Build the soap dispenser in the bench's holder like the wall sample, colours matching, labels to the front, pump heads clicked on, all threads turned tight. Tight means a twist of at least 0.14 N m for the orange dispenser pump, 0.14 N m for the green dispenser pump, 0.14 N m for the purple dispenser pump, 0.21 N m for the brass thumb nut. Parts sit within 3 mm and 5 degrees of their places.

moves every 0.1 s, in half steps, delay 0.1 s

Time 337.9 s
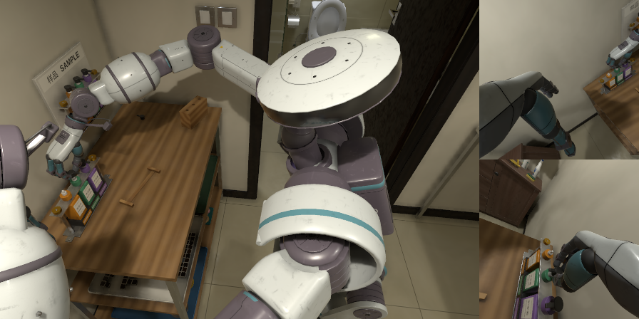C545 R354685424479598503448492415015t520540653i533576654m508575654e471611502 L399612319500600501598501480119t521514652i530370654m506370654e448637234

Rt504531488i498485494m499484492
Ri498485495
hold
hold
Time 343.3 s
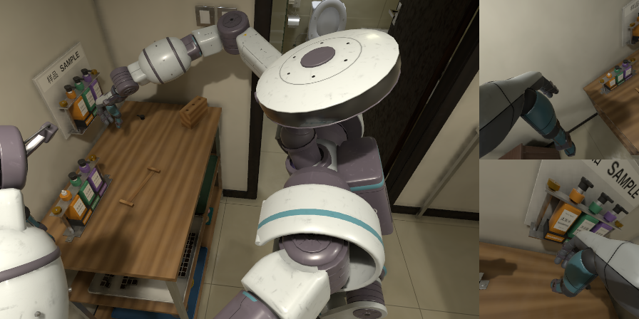C545 R366692505496600499417497556037t521529653i534587654m509587655e498606521 L398613320500600501598500480119t522514652i530370654m506370654e448637234

R516530608497562503500e497522501
R519530607496562505500e490520498
R518528609496562505500e487518495
R519532607496562505500e479524493
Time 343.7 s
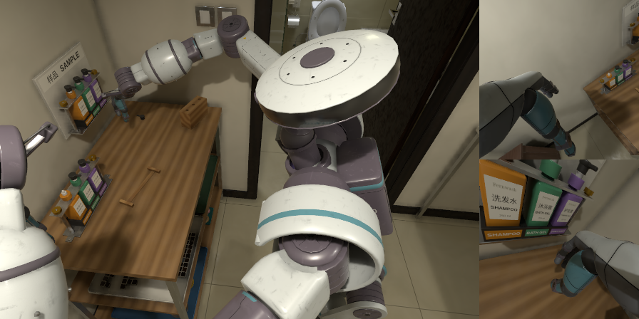C545 R370698526492600497448498585037t521529653i534587654m509587655e498609522 L398612320500600501598500480119t521514652i530370654m506370654e448637234

R517532606498562506500e476526489
R516532604500560506500e473526486
R514530597500556506500e468530484
R515538586500552506500e466532481
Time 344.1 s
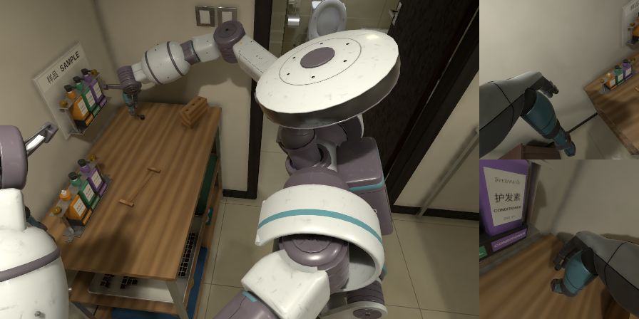C545 R373704548486599499487499599037t521529653i534587654m509587655e494614520 L398612320500600501598500480119t522514652i530370654m506370654e448637234

R512548566501542504500
R506554547501530503500
R504556525502516501500
R501548509
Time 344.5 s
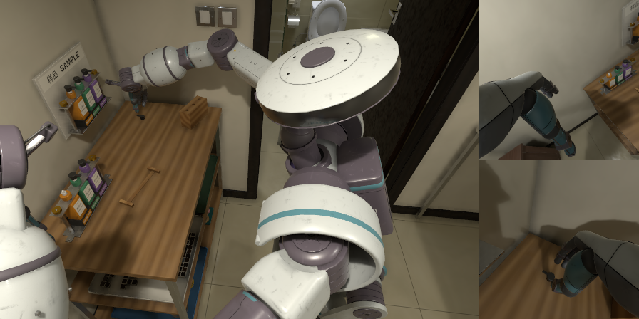C545 R375713562483599503517500599037t521529653i534587654m509587655e488621517 L398612320500600501598500480119t521514652i530370654m506370654e448637234

R500528500
hold
R500500500500500500500
hold
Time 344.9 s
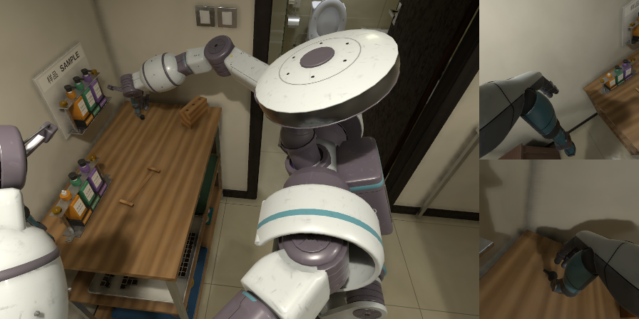C545 R375719564483598504520500598037t521529653i534587654m509587655e486625516 L398612320500600501598500480119t521514652i530370654m506370654e448637234

hold
R496522501
R495542502500502500500
R495554502e478530484
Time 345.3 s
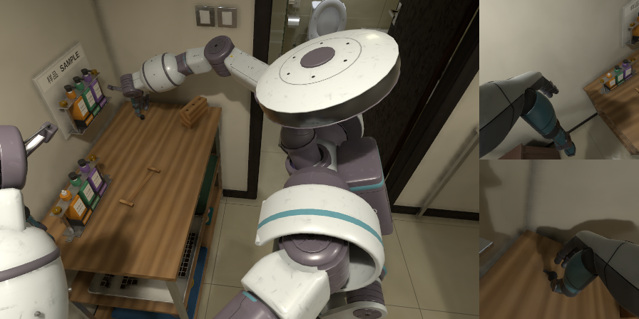C545 R375720564483598504520500598037t521529653i534587654m509587655e485626515 L398612320500600501598500480119t522514652i530370654m506370654e448637234

R495544502e486520486
R499526502
hold
hold
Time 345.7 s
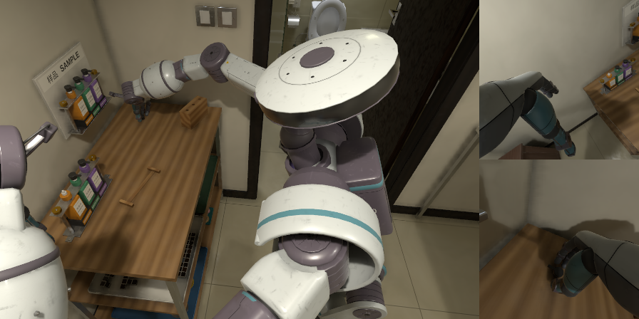C545 R374728564483599504521500598037t521529653i534587654m509586654e482630513 L398613320500600501598500480119t521514652i530370654m506370654e448637234

hold
hold
R501500498t500503500i500497500m500498501
R501496498t500504500i500495500m500496501
Rt500504500
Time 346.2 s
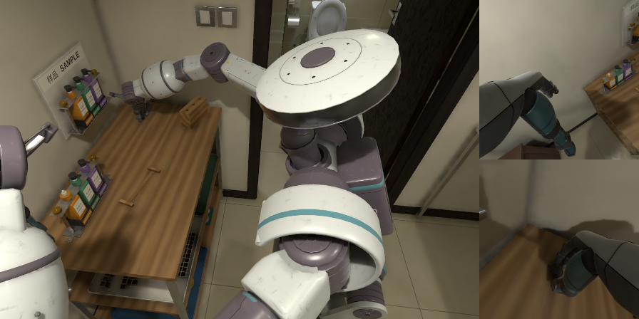C545 R375728564483599504521499598036t521530653i534586654m509586654e482630513 L398613319500600501598500480119t521514652i530370654m506370654e448637234

Rt500504500i500495500m500494500
Rt500503500i500495500m500494500
Rt500503500i500495500m500494500
Rt500503500i500495500m500494500
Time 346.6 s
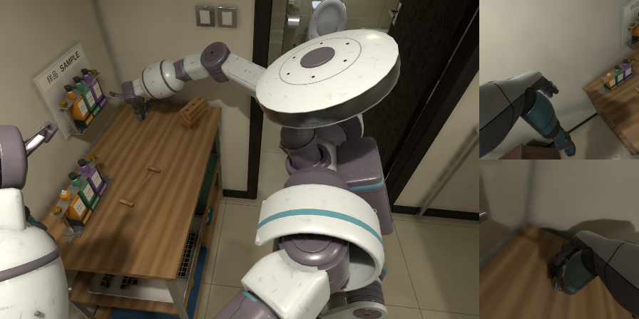C545 R375728564483599504521500598024t521535653i534580655m509579655e483630513 L398612320500600501598500480119t522514652i530370654m506370654e448637234

Rt500504500i500495500m500494500
Rt500499500i499500500m500494500
R500496500t500506498i499497499m500497498
R499476497500496500500t502519494i499492497m499493495
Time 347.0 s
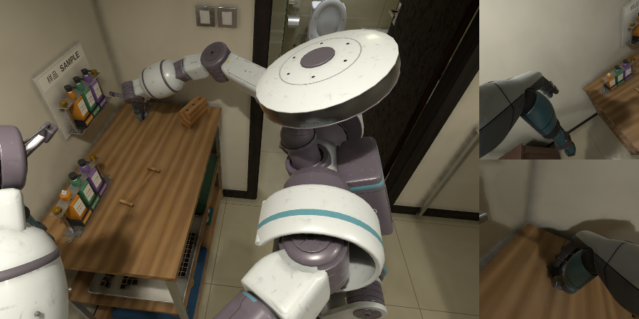C545 R375728564483599504521500598019t521535653i534576655m509574656e483630513 L398612320500600501598500480119t522514652i530370654m506370654e448637234

R497452490500492500500t502525493i499489497m499491495
R496446471500482500500t502522494
R495458456500474500500t502522494i498489496m499490496e533458520
R497478463500478500500i497487495
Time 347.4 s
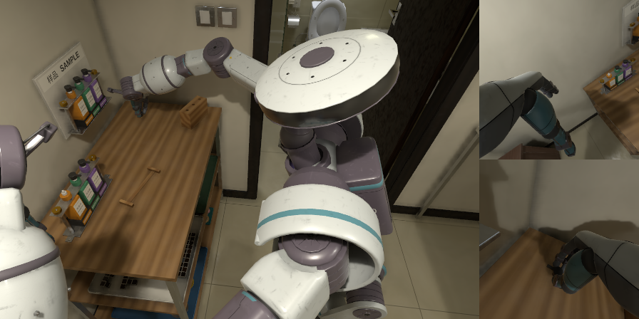C545 R374720562483599503515499599015t522539652i535576655m509573654e486626516 L398613320500600501598500480119t521514652i530370654m506370654e448637234

Rt502522492i497486494m500490495
Rt502526491i497485495m500489495
hold
Rt502527490i497484495
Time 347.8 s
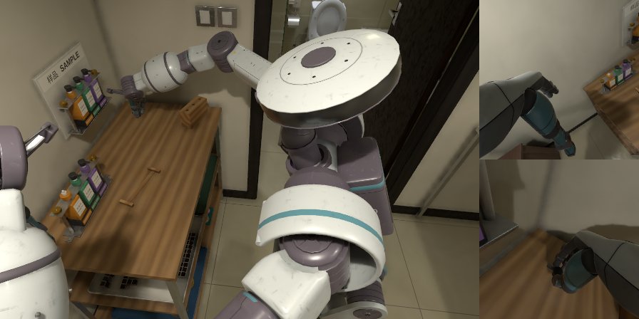C545 R374718557483599502505499600014t522539653i534576654m509572654e489622518 L398613319500600501598500480119t521514652i530370654m506370654e448637234

R498494487499492502500t502528490i497484494m499488495
R494484464499476502500
R490476439500460500500t503528489i497483493m499487494
R489468419498450499500t503529489e537472522
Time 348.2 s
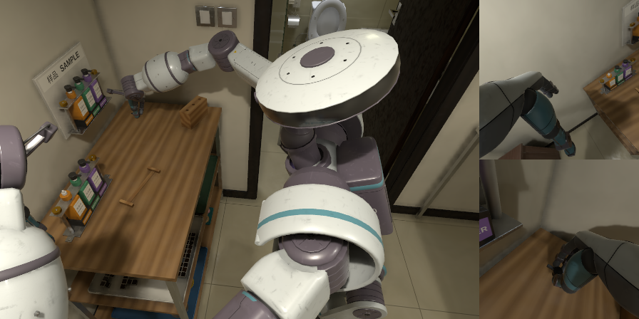C545 R373716552482598500495499600014t521539653i534575655m508572654e492620520 L398613320500600501598500480119t521514652i530370654m506370654e448637234

R487466406498442499500e541470521
R486464403498440499500i496483494e536476519
R486464403498440499500e532480516
R487468406498440499500e525486513
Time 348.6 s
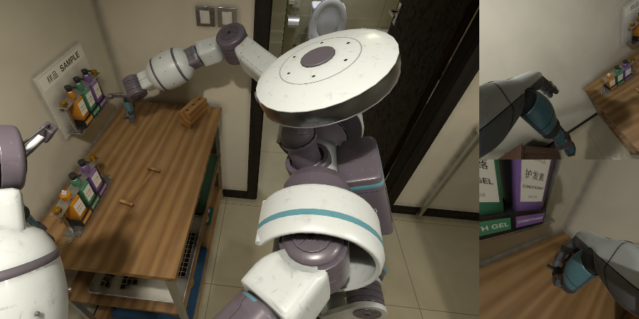C545 R370710536484599494462499592014t521539653i535575654m508572654e498616523 L398612320500600501598501480119t521514652i530370654m506370654e448637234

R483460405497438501500e522480510 Le503494497
R486466403497438501500e517484506
R483462405497438501500e509484503 Le503498499
R486468403498440499500e503488499
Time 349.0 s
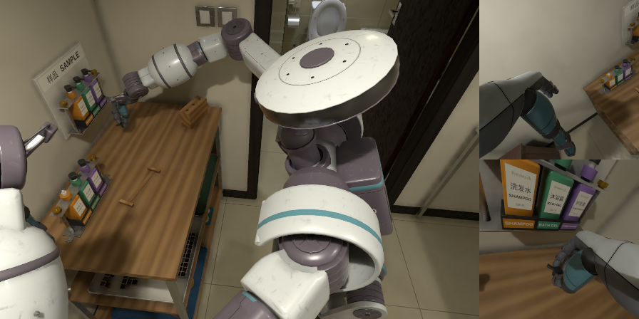C545 R368703517488599489428499569014t522539652i535576655m508572654e502612525 L398612320500600501598500480119t521514652i530370654m506370654e448637234

R484470403498440499500e495492496
R480460403497440501500e488492493
R484466403496438499500e483498489 Le498502499
R484464403496438499500e479504488
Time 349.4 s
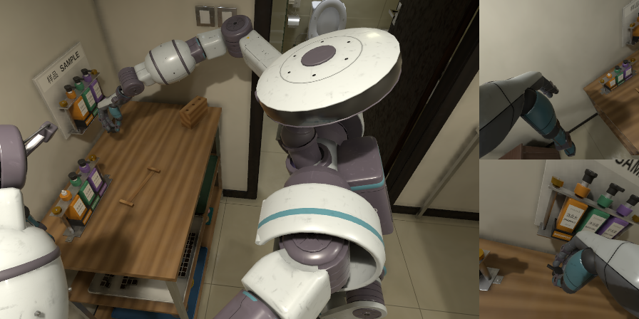C545 R365696498494599485406499534014t522539652i535576655m508572654e501610524 L398612320500600501598500480119t521514652i530370654m506370654e448637234

R480456401497440501500e472504483
R485468401498440499500e463520480 Le500502500
R485468401498440499500e457528478
R482470402496438499500e451528472
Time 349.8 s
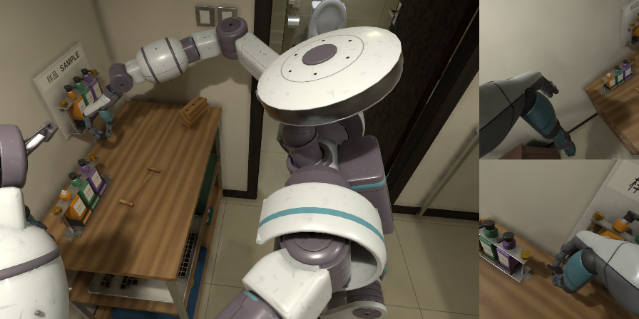C545 R362688478501599484400499493014t522539652i535576655m508572654e495611521 L398612320499600501598501480119t521514652i530370654m506370654e448636234

R480460401496438501500
R483464400498438499500
R486466399498440499500
R481462400498440499500e426514439
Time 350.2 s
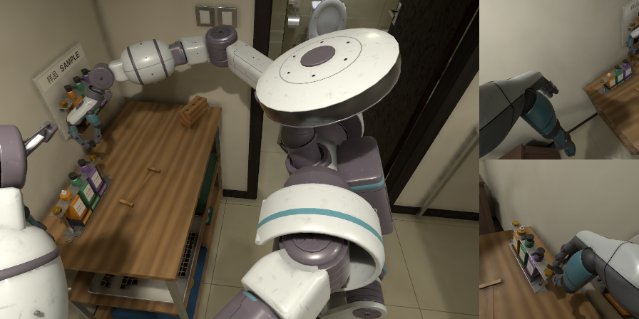C545 R360682459508599485412500452014t522539652i535576655m508572654e484616514 L398613320500600501598500480119t522514652i530370654m506370654e448637234

R483466400498440499500e423508432
R483464400498440499500i496482493m500488494e418508421
R484464403498442499500e419508413
R483466405500442500500e420502403
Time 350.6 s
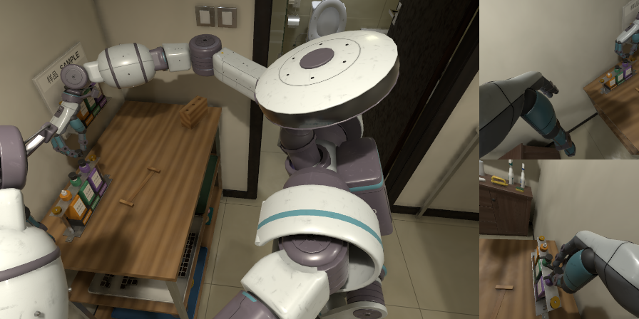C545 R357675439513599489439499421014t522539652i534576655m508572654e470619501 L398613320500600501598500480119t522514652i530370654m506370654e448637234

R486474410501446498500e426502399
R488482417501450498500e434502400
R490492428501456498500e443502405
R491498437500462500500e451502412
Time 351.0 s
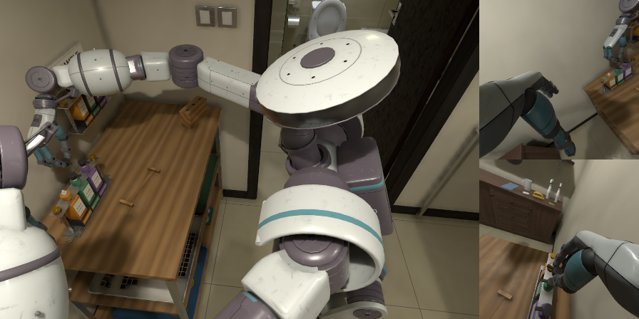C545 R354669421516598495473499404014t522539653i534576655m509572654e455619482 L398613319500600501598500480119t521514652i530370654m506370654e448637234

R492512446500468500500e459508419
R493522455500472500500
R495536466502478501500
R497546478502486501500
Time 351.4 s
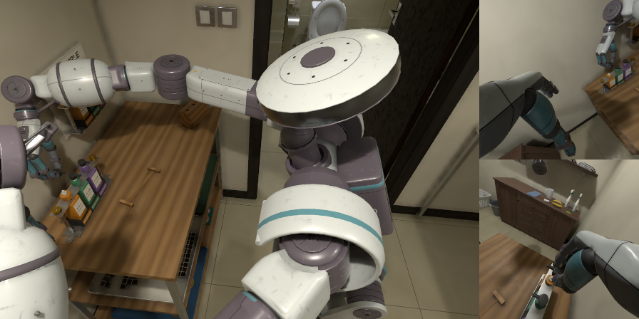C545 R353671410517599498496499400014t522539653i534576655m509572654e447621466 L398612320500600501598500480119t522514652i530370654m506370654e448637234

R498550489
R499544496501498498500
R500530500
hold
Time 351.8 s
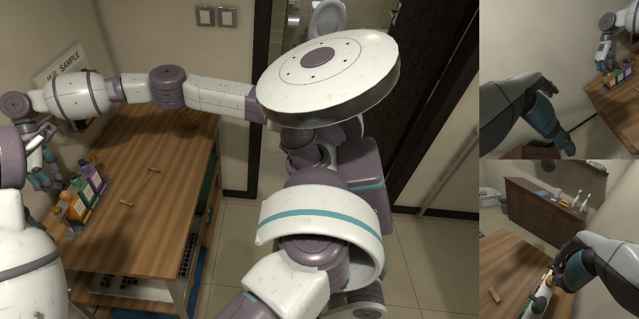C545 R352680407517598500503500400014t522539653i534576655m509572654e444626460 L398613320500600501598500480119t522514652i530370654m506370654e448637234

hold
hold
hold
Re500492500
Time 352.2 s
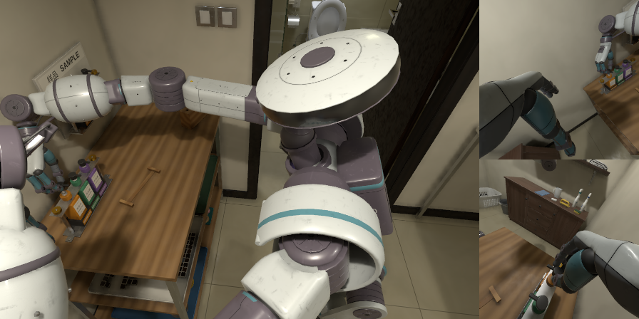C545 R352681407518598500503500400014t522539653i534576655m509572654e444627460 L398612319500600501598500480119t521514652i530370654m506370654e448637234

Re500480500
R500500500i496481493m499489495e501470498
Re499466496
Re500464494
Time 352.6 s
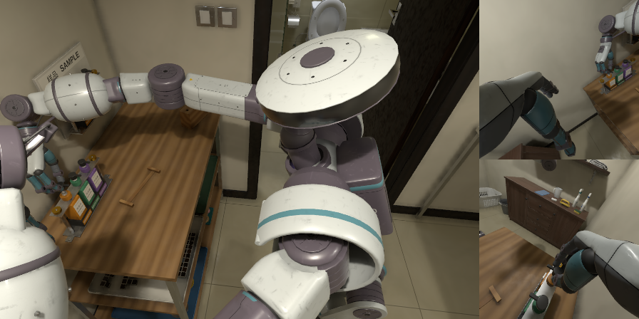C545 R352682407518598500503500400014t522539653i534576655m509572654e444624460 L398613320500600501598500480119t521514652i530370654m506370654e448637234

Re499462491
Re499466491
Re500466489
Re500468487
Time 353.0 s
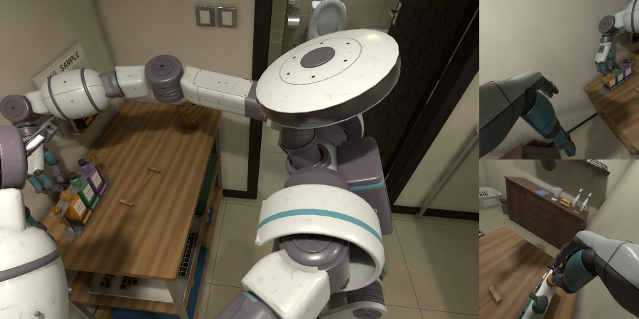C545 R352682407518598500503500400014t521539653i533576655m508572654e444617458 L398613320500600501598500480119t522514652i530370654m506370654e448637234

R500500500e497470484
hold
hold
hold
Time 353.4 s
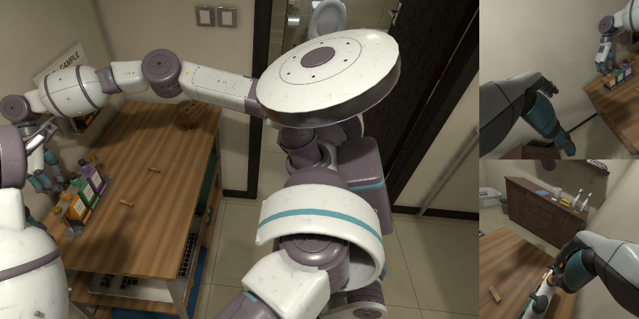C545 R352682407518598500503500400014t521539653i533576655m508572654e444611456 L398612320500600501598500480119t521514652i530370654m506370654e448637234

R499500502
R497506503497500501500
R497512503
R497520503497500501500e500524506
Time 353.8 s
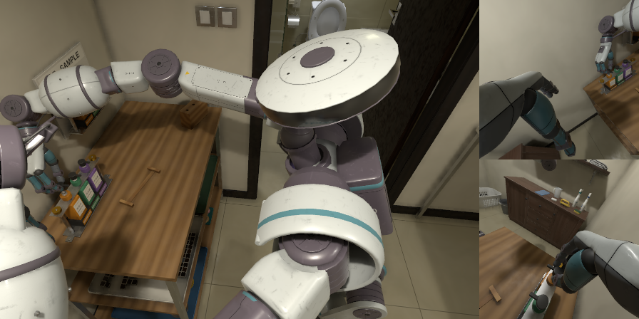C545 R352682407517599500503499400014t521539653i533576655m508572654e444612456 L398612320500600501598500480119t522514652i530370654m506370654e448637234

R497522501e500526506
R497522501e499526504
R500516500e499518504
R500510500
